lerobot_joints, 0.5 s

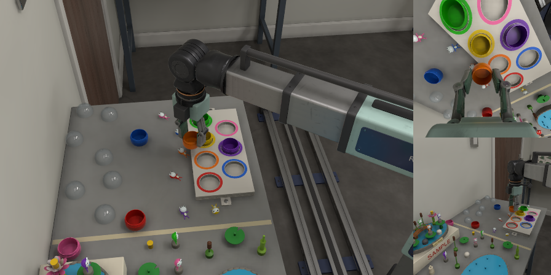R joints 79 89 100 107 0 -88 -88, 181 -655 74, 0 -1 -100, -16 99 -1, 43. Torso joints 624. Base. Camera 720 -101 861, -51 -48 -72, -68 73 0
{"j1.pos": 78.7, "j2.pos": 88.9, "j3.pos": 100.0, "j4.pos": 106.5, "j5.pos": -0.1, "j6.pos": -88.4, "j7.pos": -87.7, "grip.pos": 45, "t1.pos": 624.5, "forward.pos": 0.0, "left.pos": 0.0, "turn_left.pos": 0.0}

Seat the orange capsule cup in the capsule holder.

{"j1.pos": 78.3, "j2.pos": 85.3, "j3.pos": 79.0, "j4.pos": 85.4, "j5.pos": -0.1, "j6.pos": -85.1, "j7.pos": -87.3, "grip.pos": 38, "t1.pos": 624.5, "forward.pos": 0.2, "left.pos": 0.2, "turn_left.pos": 0.0}
